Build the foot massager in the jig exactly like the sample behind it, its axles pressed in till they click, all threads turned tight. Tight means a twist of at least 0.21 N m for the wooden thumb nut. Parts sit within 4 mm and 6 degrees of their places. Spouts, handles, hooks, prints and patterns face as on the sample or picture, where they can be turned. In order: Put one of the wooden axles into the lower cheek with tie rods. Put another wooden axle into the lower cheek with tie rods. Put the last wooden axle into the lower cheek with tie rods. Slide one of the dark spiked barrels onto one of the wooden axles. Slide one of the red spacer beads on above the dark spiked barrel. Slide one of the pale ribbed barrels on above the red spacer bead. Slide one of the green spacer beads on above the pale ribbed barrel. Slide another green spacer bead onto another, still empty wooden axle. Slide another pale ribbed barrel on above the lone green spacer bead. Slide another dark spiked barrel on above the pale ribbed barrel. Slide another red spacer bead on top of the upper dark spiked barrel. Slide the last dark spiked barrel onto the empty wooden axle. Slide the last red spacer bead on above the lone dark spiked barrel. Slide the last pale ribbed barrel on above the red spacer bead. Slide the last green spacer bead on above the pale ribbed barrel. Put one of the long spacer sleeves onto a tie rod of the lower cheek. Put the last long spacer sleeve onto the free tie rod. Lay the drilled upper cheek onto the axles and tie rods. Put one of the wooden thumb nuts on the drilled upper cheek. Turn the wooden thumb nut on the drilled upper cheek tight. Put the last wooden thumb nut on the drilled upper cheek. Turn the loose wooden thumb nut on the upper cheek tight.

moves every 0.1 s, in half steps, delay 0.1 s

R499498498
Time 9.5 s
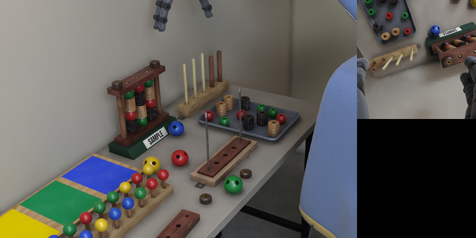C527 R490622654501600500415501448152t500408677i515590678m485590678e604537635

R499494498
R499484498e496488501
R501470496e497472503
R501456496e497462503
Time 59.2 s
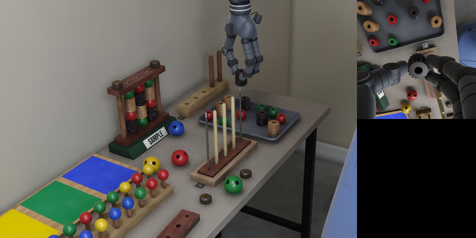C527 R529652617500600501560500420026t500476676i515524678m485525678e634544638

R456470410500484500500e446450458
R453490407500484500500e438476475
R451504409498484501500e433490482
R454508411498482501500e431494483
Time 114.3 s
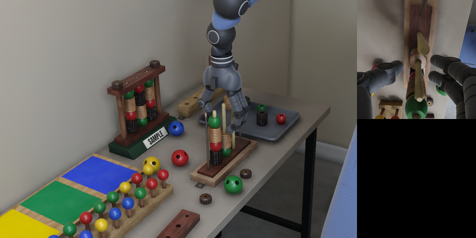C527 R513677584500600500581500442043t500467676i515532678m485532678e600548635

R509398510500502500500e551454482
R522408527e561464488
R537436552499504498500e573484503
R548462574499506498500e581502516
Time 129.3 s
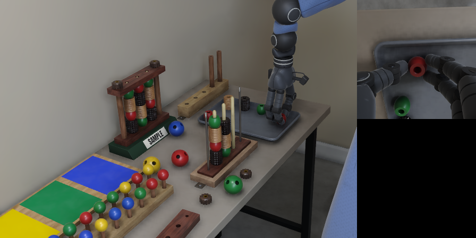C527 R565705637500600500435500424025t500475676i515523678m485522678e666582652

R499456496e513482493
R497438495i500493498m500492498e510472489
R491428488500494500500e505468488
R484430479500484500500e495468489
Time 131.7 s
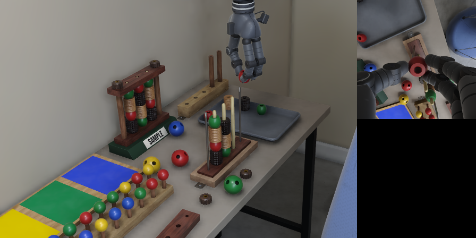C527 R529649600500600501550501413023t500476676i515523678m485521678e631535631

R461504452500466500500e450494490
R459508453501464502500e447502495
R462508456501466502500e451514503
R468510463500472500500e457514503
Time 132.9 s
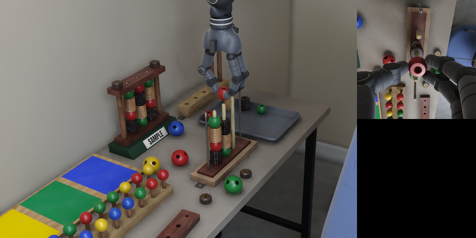C527 R514653584500600500581500441023t500476676i515523678m485521678e610534628

R499516496
R499522496
R499524496
R499530498
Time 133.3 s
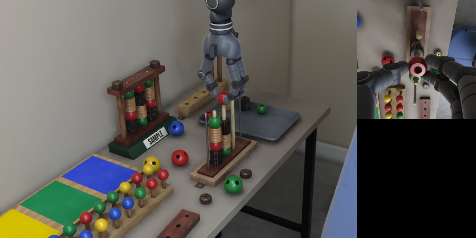C527 R513657583500600500581500441023t500476676i515523678m485521678e608536629

R499534498
R499536498
R499536496e488518509
R501528496
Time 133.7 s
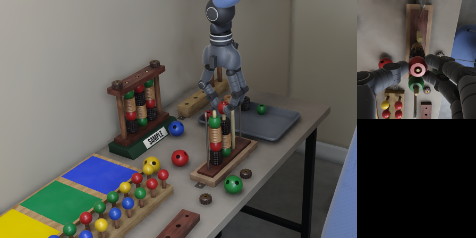C527 R513665584500600500581499441023t500476676i515523678m485521678e605540631

R501518496
R501508498
Rt500508498i500492497m500492497
hold
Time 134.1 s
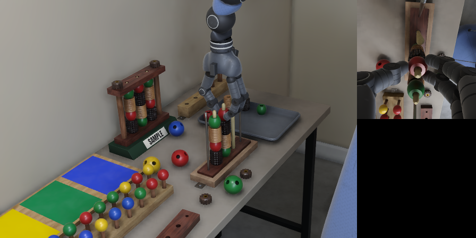C527 R513669583500600500581500441023t500476676i515523678m485521678e603542632

hold
R499496498t500505499i500497499m500496499
Rt500500499i500501500m500501500
R499496498t500499499i500502500m500502500
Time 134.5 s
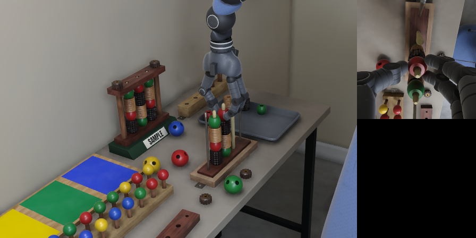C527 R513669584500600500581500441024t500475677i515522677m485521678e604542632

Rt500498499i500503500m500503500
R501496496t500496500i500504500m500504500
R501494496t500493500i500507500m500509500
R499484498t500494501
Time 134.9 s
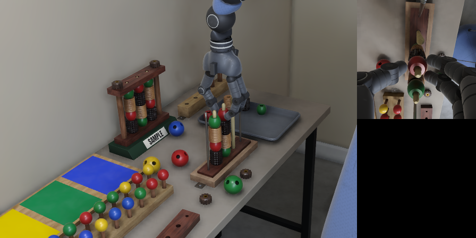C527 R513669583500600500581500441031t500472676i515527678m485525678e604542632

R499470498
R502450501
R505436511t500499500
R512436538502504499500e548476496
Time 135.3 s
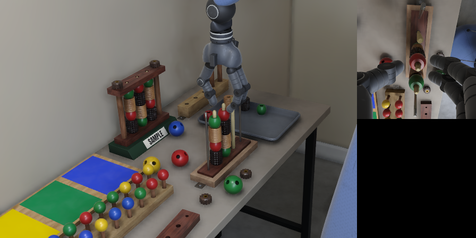C527 R513663584500600500581500441042t500467677i515531678m485532678e606539631

R520446567502510499500e560484501
R525464587500514500500e565500512
R527480596500514500500e559512520
R528490600502514499500e553516519
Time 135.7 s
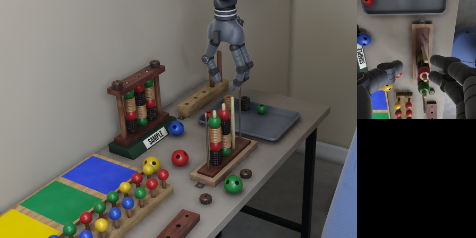C527 R518651600500600500576500435043t500467677i515531678m485532678e619536631

R527500596502512499500e546520519
R526522590502510499500e537530523
R522542583502510499500e526536528
R523556581502512499500e520542530
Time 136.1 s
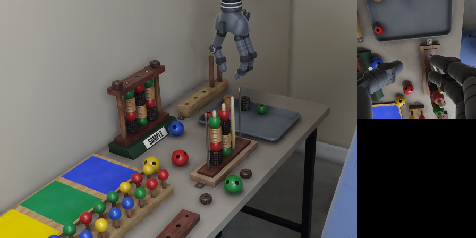C527 R524654621500600499570500429043t500467677i515531678m485532678e630540635

R523558581504514499500e520544528
R523558579502514499500e520546528
R522558577502514501500e517544526
R523558579502514501500e517544525
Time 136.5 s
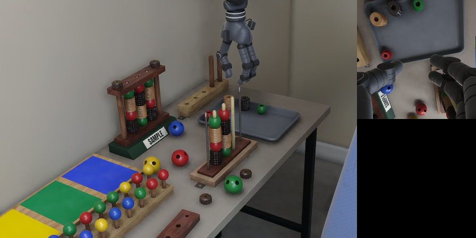C527 R529667639500600499563499422043t500467677i515531678m485532678e634549641

R523558579502514499500e514544523
R522556577502514499500e512542522
R521552571502514501500e512544522
R518548559502512501500e514562529
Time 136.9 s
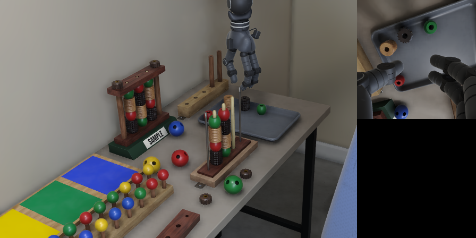C527 R534679655500600499555499417043t500467677i515531678m485532678e638558646

R515544550502510501500e511564528
R512540536502506499500e503548520
R506534521e497530511
R502526508e496518507
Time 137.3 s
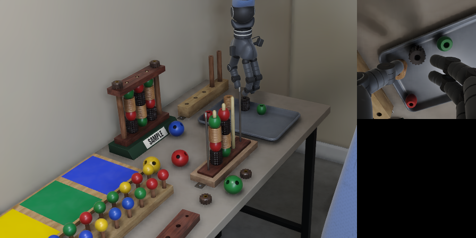C527 R537691667500600499549499413043t500467677i515531678m485532678e640569651

R501516502
R500506500
hold
R501498496
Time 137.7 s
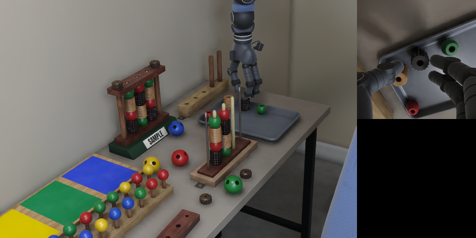C527 R537694668500600500549500413043t500467677i515531678m485532678e639571652

hold
R501498496
R503506495
R504516493
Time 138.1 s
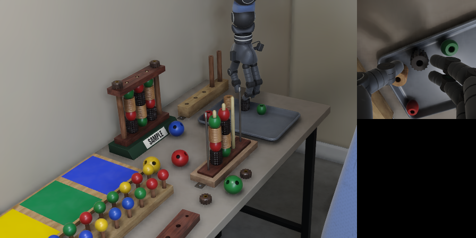C527 R537695668500600500549500413043t500467677i515531678m485532678e640571652

R504522493
R502522493e503532512
R501516496e507536513
R499510498500502500500e503530510
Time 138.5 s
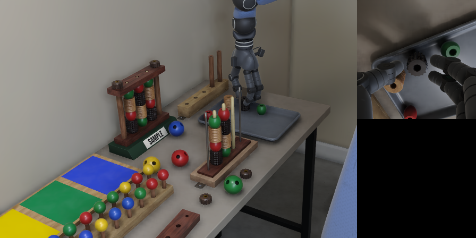C527 R538700667500600500549500413043t500467677i515531678m485532678e640575653

R500504500e502520506
hold
hold
hold
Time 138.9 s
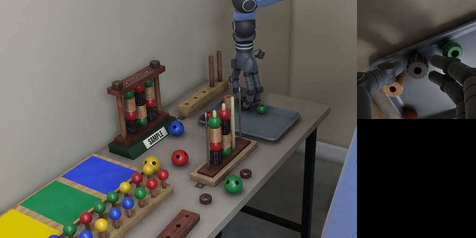C527 R538701667500600500548500412043t500467677i515531678m485532678e641578654

Rt500505500i500496501m500495500
hold
Rt500505500i500496500m500495500
Rt500505500i500494500m500495500
Rt500505500i500494500m500495500
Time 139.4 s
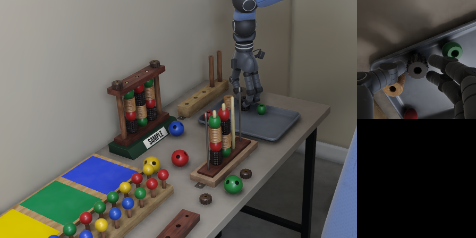C527 R538701667500600500548500412034t500472677i515528678m485528678e641578654

Rt500505500i500495500m500495500
Rt500502499i500499499m500499499
Rt500505498i500496498m500496498
Rt500509497i500493498m500493498
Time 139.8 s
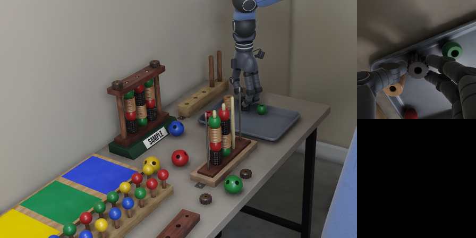C527 R538701667500600500548500412028t500474677i515525679m485525678e641578654

Rt500510497i500493498m500493498
R501488496i500493498m500493498
R501474496t500510497i500492498m500492498
R499456496
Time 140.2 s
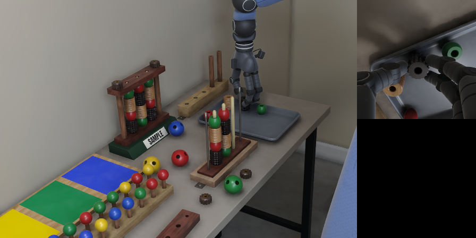C527 R538701667500600500548500412026t500475676i515524678m485524678e641578654

R498440492
R496426478502496499500
R491418457500492500500e502458485
R486420438500490500500
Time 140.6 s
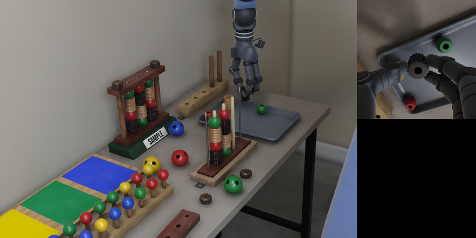C527 R538689665500600500549500413026t500475676i515524678m485524678e643573652

R482428422500486500500
R480436416499484498500
R480436414499484498500e477444475
R480438414499486498500e477430467
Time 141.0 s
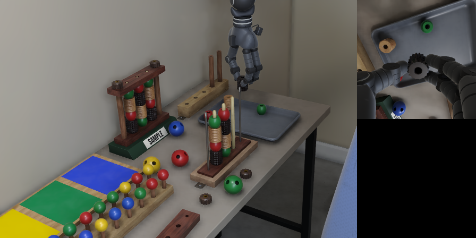C527 R534673650500600501558501418026t500475676i515524678m485524678e641564649

R479434412500484500500e480440470
R482438414498484501500e481456476
R482438416498484499500
R480440416498484499500e477460475
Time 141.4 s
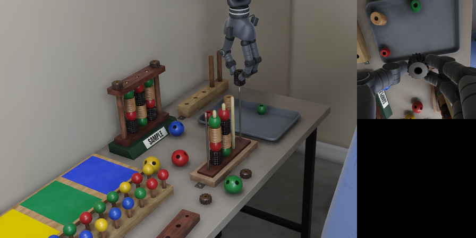C527 R530660632500600501567501426026t500475676i515524678m485524678e637550642

R479442411498484501500e476438457
R479448411500486500500e476438457
R480458408500486500500e471458468
R480476414498486499500e470478481
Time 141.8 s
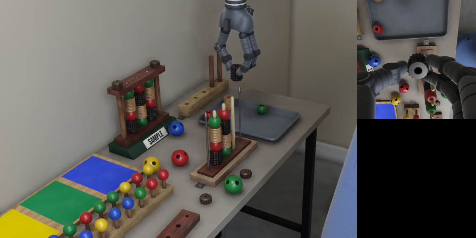C527 R525648614500600502575501434026t500475676i515524678m485524678e631537633

R482490424498488499500e468488488
R486502438498492501500e472498495
R487512452498494501500e476504502
R491516467
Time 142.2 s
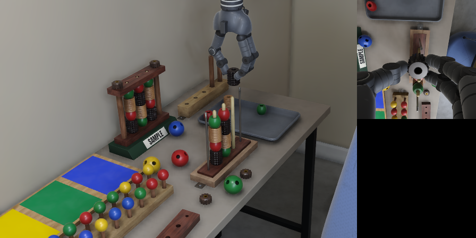C527 R522646598500600501580501440026t500475676i515524678m485524678e624532629

R497516480
R499512490
hold
hold
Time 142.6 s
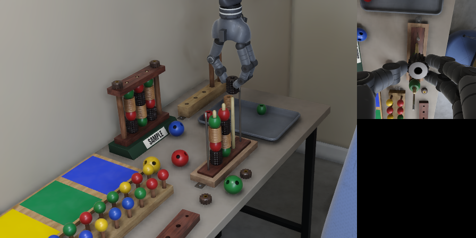C527 R521650593500600501581500442026t500475676i515524678m485524678e620534629

hold
R500506500
R499514502
R499522502
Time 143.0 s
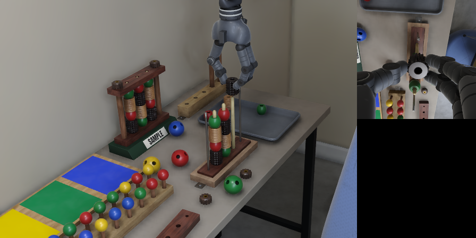C527 R521651593500600500581500442026t500475676i515524678m485524678e620534630

R500524500
R501530498
R499538498e489520513
R499552498e483526515
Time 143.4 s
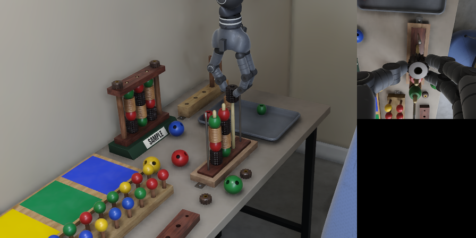C527 R520658594500600500581500442026t500475676i515524678m485524678e618537632

R499566496e478534520
R499576498e476544525
R500578500e474546526
R499572498e477544523
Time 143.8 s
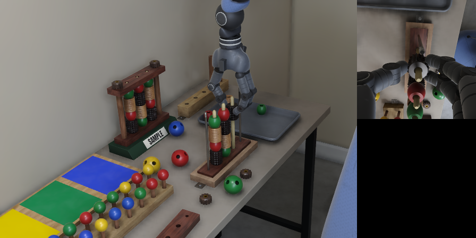C527 R520673594500600500581500442026t500476676i515524678m485524678e613544636

R499564498e480540520
R501552498e484534517
R499540498
R499528498
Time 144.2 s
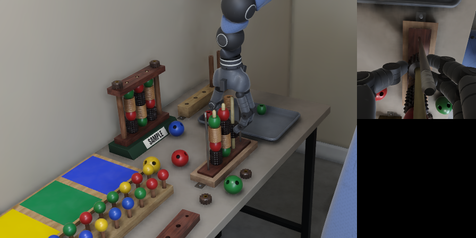C527 R520686594500600500581500442026t500476676i515524678m485524678e608552639

R500518500
R500508500
hold
hold
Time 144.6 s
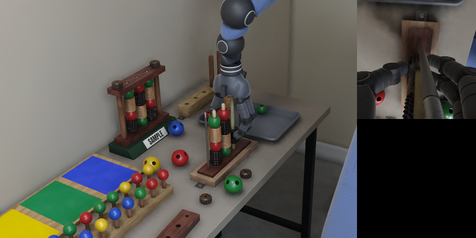C527 R520690594500600500581500442026t500476676i515524678m485524678e606555641

hold
R499496498t500504499i500496499m500496499
Rt500499500i500499500m500499500
Rt500499500i500501500m500501500
R499494498t500497500i500503500m500503500
Rt500496500i500504500m500504500
R501494498i500504500m500503500
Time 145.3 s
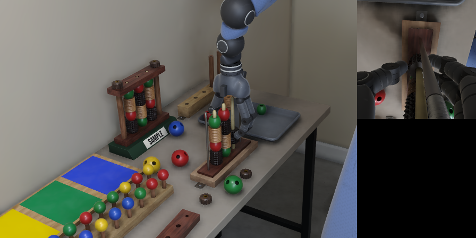C527 R520690594500600500581500442032t500473677i515527679m485528678e606555640

R501484498
R501470498t500498500
R501448496
R501428496e527462485
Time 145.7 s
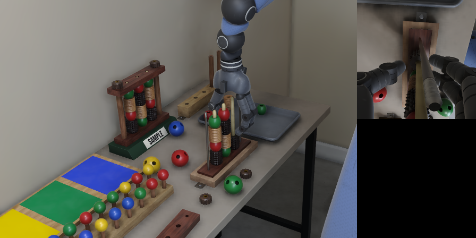C527 R521686594500600500581500442038t500470677i515530679m485530678e607553640

R501410496e533452477
R499398498e537450476
R499392498e538452473
R497396505e535456474
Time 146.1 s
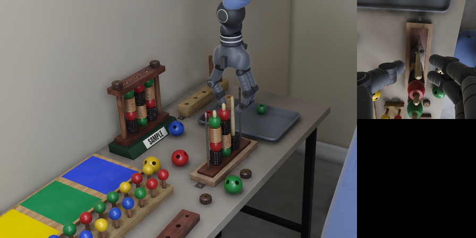C527 R520666594500600500581501442038t500469677i515530679m485530678e615543635

R490418532e529472484
R481446563500502500500e519488495
R477484585500504500500e505506505
R475510593500504500500
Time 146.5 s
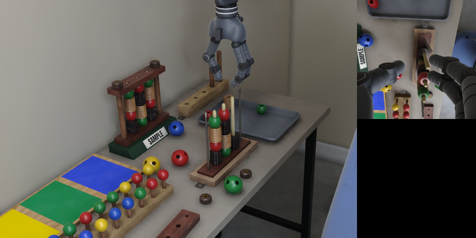C527 R518651604500600500581500441039t500469677i515530679m485530678e621536631

R476538589502504499500
R478556580
R480570572502504499500
R481576569502504501500e476546525
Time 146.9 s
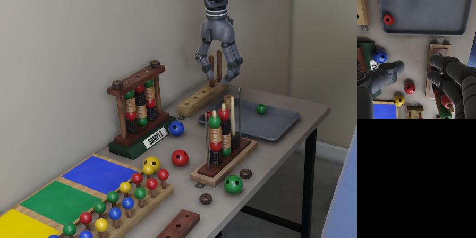C527 R513660623500600499579499439039t500469677i515530679m485530678e619542635

R482580565502504501500e476546525
R482578565502504501500e477556529
R483578562502504501500e480580541
R485576560502504501500e483580538
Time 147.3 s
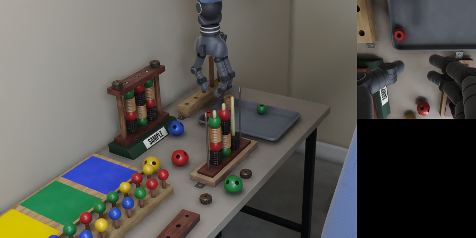C527 R509677638500600499577499437039t500469677i515530679m485530678e613552640

R487568553502504501500
R488558542
R490548525
R495542514
